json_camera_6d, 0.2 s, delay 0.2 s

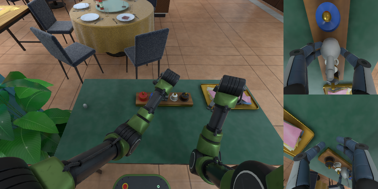R 392 63 698, 0 62 79, -68 58 -45, 28, tips 0 -23 145, 12 22 146, -12 22 147. L 149 4 837, 0 62 79, 17 -78 61, 41, tips 0 29 145, 12 -29 147, -12 -29 146. Base. Head 0 52. Camera 727, 0 -61 -79
{"right": {"position": [0.392, 0.063, 0.698], "rotation": [0.737, 0.532, -0.416, -0.676, 0.582, -0.453], "gripper": 0.028, "thumb": [0.000, -0.023, 0.145], "index": [0.012, 0.022, 0.146], "middle": [-0.012, 0.022, 0.147]}, "left": {"position": [0.149, 0.004, 0.837], "rotation": [-0.985, -0.136, 0.107, 0.173, -0.775, 0.607], "gripper": 0.041, "thumb": [0.000, 0.029, 0.145], "index": [0.012, -0.029, 0.147], "middle": [-0.012, -0.029, 0.146]}, "base": [0.000, 0.000, 0.000], "head": [-0.002, 0.907]}

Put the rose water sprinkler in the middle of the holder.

{"right": {"position": [0.392, 0.063, 0.698], "rotation": [0.737, 0.532, -0.417, -0.676, 0.582, -0.452], "gripper": 0.028, "thumb": [0.000, -0.023, 0.145], "index": [0.012, 0.022, 0.147], "middle": [-0.012, 0.023, 0.147]}, "left": {"position": [0.149, 0.004, 0.837], "rotation": [-0.985, -0.135, 0.106, 0.172, -0.776, 0.607], "gripper": 0.056, "thumb": [0.000, 0.039, 0.145], "index": [0.012, -0.037, 0.147], "middle": [-0.012, -0.037, 0.146]}, "base": [0.000, 0.000, 0.000], "head": [-0.002, 0.907]}
